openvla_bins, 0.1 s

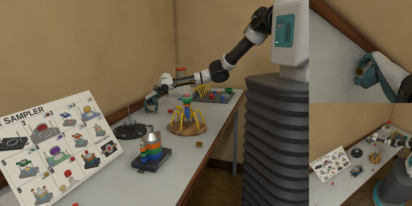R -18 48 1451, 7 96 27, -88 -7 47, 40, tips 15 19 124, 24 75 126, 7 75 125, -10 40 66, -22 39 59. Base. Camera 461, -7 -96 -28

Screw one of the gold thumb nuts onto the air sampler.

128 128 128 128 128 128 46 128 129 128 128 126 127 128 126 128 128 128 128 128 128 128 128 128 128
